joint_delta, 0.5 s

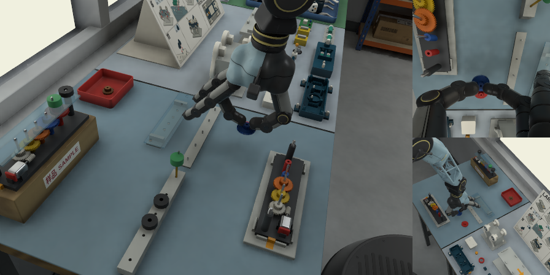R joints 6 40 11 120 -22 19 26, 627 27 58, 5 0 -100, 100 -6 5, 6, tips 0 -16 158, 30 114 166, 0 13 160, -30 115 164. Torso joints 534. Camera 595 589 502, 15 -74 -66, -96 -26 8

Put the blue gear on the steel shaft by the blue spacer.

R424431505573509497580494t500503499i500502498m500497498r500495504
